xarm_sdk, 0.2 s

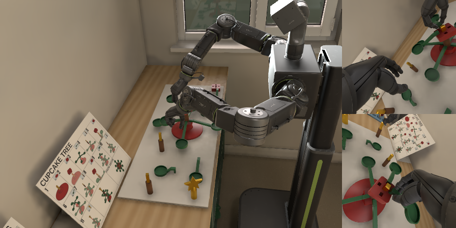R 533 -18 173, -4 -9 -100, 72 69 -9, 7, tips 12 29 104, 19 48 105, 5 49 105, -9 36 47, -18 35 43. L 504 220 214, 0 0 -100, -94 35 0, 28, tips 13 -19 105, 20 -59 105, 5 -59 105, -8 -34 55, -18 -32 49. Base. Camera 249 1221 991, 22 -79 -57, -97 -21 -8
right.set_servo_cartesian([533.0, -17.6, 173.0, -175.0, 2.0, 133.8])
right.set_gripper_position(76)
right.move_thumb(12.1, 28.5, 104.2)
right.move_index(19.3, 48.0, 105.2)
right.move_middle(5.0, 48.6, 105.0)
right.move_ring(-8.9, 35.9, 47.1)
right.move_little(-18.3, 35.1, 43.1)
left.set_servo_cartesian([504.1, 220.0, 214.2, 179.9, 0.0, -110.2])
left.set_gripper_position(292)
left.move_thumb(12.9, -18.8, 104.8)
left.move_index(19.6, -59.4, 105.2)
left.move_middle(4.9, -58.8, 105.2)
left.move_ring(-8.0, -34.0, 55.3)
left.move_little(-18.2, -32.4, 49.4)
base.move(0.0, 0.0, 0.0)

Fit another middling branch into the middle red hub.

right.set_servo_cartesian([532.2, -18.1, 166.4, -175.4, 2.1, 133.8])
right.set_gripper_position(0)
right.move_thumb(13.8, 43.5, 99.2)
right.move_index(18.1, 40.2, 102.4)
right.move_middle(5.1, 41.6, 101.3)
right.move_ring(-8.6, 35.7, 46.8)
right.move_little(-18.0, 35.1, 43.1)
left.set_servo_cartesian([504.0, 219.9, 214.2, 179.9, 0.0, -110.2])
left.set_gripper_position(295)
left.move_thumb(13.0, -18.3, 104.9)
left.move_index(19.6, -59.3, 105.1)
left.move_ring(-8.1, -34.1, 54.9)
left.move_little(-18.1, -32.4, 49.5)
base.move(0.1, 0.0, 0.0)
